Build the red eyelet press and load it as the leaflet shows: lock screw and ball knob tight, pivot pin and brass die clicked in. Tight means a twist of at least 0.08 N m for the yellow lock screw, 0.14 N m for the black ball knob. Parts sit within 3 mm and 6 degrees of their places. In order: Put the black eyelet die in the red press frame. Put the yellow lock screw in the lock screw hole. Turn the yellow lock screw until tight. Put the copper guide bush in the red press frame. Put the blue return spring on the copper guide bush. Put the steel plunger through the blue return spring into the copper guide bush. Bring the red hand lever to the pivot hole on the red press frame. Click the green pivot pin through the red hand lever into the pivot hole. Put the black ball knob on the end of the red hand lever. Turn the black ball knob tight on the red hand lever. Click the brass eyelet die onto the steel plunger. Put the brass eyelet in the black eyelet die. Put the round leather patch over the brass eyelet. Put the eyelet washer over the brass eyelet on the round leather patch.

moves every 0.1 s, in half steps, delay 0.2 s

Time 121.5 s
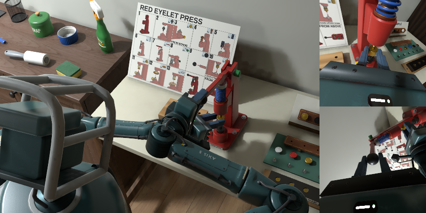C546 R515694437549525583461592496033e551699354 L530745462581535548551499414025e412729451

R500500500558528596500
R500500500558526594500e450580504
R500500500558526594500
R500500500558526596500
R500500500558528596500e426570504
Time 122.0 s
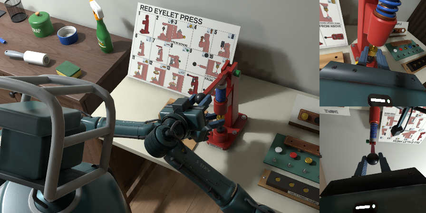C546 R515694438549524584413519546033e540721356 L530745462580535548551499414025e412729451

R500500500558528594500
R500500500558528594500
R500500500558528594500e406552505
R500500500558526594500
R500500500553526589500
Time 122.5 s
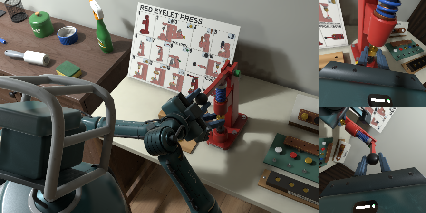C546 R515694438549524584453426549033e519740357 L530745462580535548551499414025e412729451

R500500500534516557500e438516502
R500500500513506520500
hold
hold
R498500500477490461514
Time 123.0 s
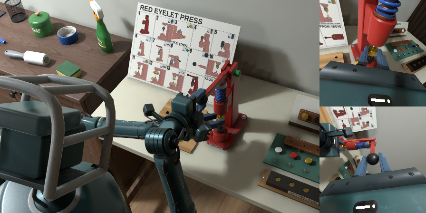C546 R515694438549524584504403525033e501747357 L530745462581535548551499414025e412729451

R498500500453478423511e589474497
R500500500442472406500
R502500500442472404500
R500500500442472404500e596442494
R500500500442472406500
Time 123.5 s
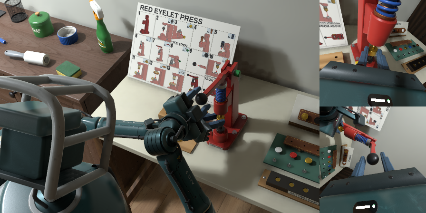C546 R515694438549524584459422546044e515742357 L530745462581535548551499414025e412729451

R500500500442472406500
R500500500442472406500e572424496
R500500500442472406500
R500500500442474406500
R500500500442472406500e546412496
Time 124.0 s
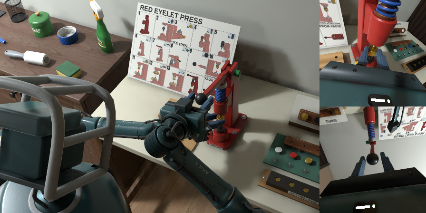C546 R515694438549524584413521545044e537725356 L530745462581535548551499414025e412729451

R500500500442472406500
R500500500442472406500
R498500500442472404500
R500500500442472406500e518410497
R500500500442472406500
